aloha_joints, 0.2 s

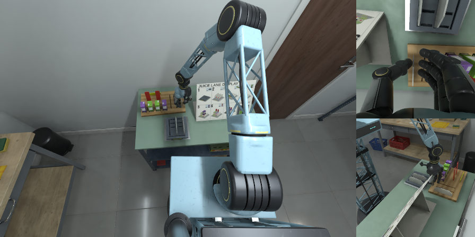R joints 1 61 21 101 -42 26 -48, 688 179 109, 0 3 -100, -12 99 3, 14, tips 0 -20 175, 30 18 178, 0 18 178, -30 18 178. Torso joints 796. Base. Camera 6 205 1070, 49 0 -87, 1 -100 0
[0.018, 1.064, 0.370, 1.760, -0.733, 0.452, -0.839, 0.09, 0.000, -0.020, 0.175, 0.030, 0.018, 0.178, 0.000, 0.018, 0.178, -0.030, 0.018, 0.178, 0.796, 0.000, 0.000, 0.000]

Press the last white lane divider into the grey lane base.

[0.030, 1.111, 0.405, 1.619, -0.715, 0.554, -0.904, 0.10, 0.000, -0.021, 0.176, 0.030, 0.017, 0.178, 0.000, 0.018, 0.178, -0.030, 0.017, 0.178, 0.796, 0.000, 0.000, 0.000]
